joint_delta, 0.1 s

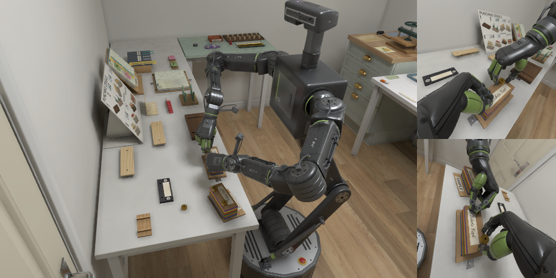R joints 78 43 -96 121 57 -49 31, 398 -47 81, -1 0 -100, 56 83 0, 26, tips 15 26 124, 24 68 126, 6 67 126, -10 40 66, -22 39 59. L joints 80 53 -113 119 49 -11 80, 379 40 79, -28 -64 -71, -91 41 -2, 0, tips 16 -41 124, 23 -51 125, 5 -46 120, -10 -41 61, -22 -40 55. Torso joints 467. Base. Camera 636 999 927, -18 -78 -60, -98 21 1

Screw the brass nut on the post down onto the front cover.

R593488403443710609233501t500500500i500501500m500500500r500500500l500500500 L483499499491491499499500t500495499i500503499m501496505r501501501l500500500 T499 B500500500
